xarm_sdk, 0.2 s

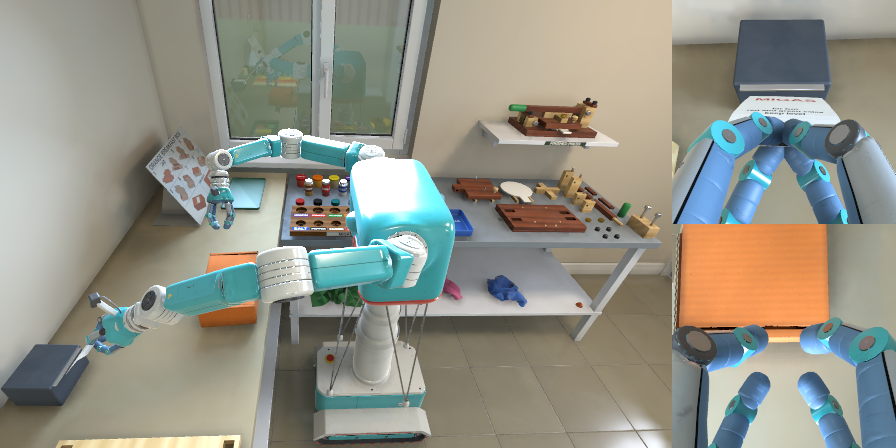R 563 -76 173, -5 57 -82, 75 -52 -41, 30, tips 0 -22 123, 22 0 123, 0 22 123, -22 0 123. L 746 370 174, 82 -3 -57, 37 -72 58, 1, tips 0 6 122, 7 0 123, 0 -8 122, -8 0 121. Base. Camera 267 895 877, -7 -81 -58, -100 5 5
right.set_servo_cartesian([563.2, -76.4, 172.6, -153.4, -23.8, 43.6])
right.set_gripper_position(201)
right.move_thumb(0.0, -21.7, 123.4)
right.move_index(21.6, 0.0, 122.9)
right.move_middle(0.0, 21.5, 123.2)
right.move_ring(-21.6, 0.0, 123.2)
left.set_servo_cartesian([746.0, 369.6, 174.0, 134.4, -35.8, 58.0])
left.set_gripper_position(5)
left.move_thumb(0.0, 6.2, 122.3)
left.move_index(7.2, 0.0, 122.6)
left.move_middle(0.0, -7.9, 121.6)
left.move_ring(-8.3, 0.0, 121.3)
base.move(0.0, 0.0, 0.0)

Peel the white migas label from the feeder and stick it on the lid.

right.set_servo_cartesian([563.7, -76.5, 172.4, -153.4, -23.8, 43.6])
right.set_gripper_position(197)
right.move_thumb(0.0, -21.2, 123.5)
right.move_index(21.5, 0.0, 122.9)
right.move_middle(0.0, 21.4, 123.3)
right.move_ring(-21.9, 0.0, 123.3)
left.set_servo_cartesian([743.4, 365.8, 172.9, 134.5, -35.7, 58.0])
left.set_gripper_position(0)
left.move_thumb(0.0, 0.8, 119.2)
left.move_index(-1.2, 0.0, 118.2)
left.move_middle(-1.0, -1.9, 118.6)
left.move_ring(-3.5, 1.0, 119.1)
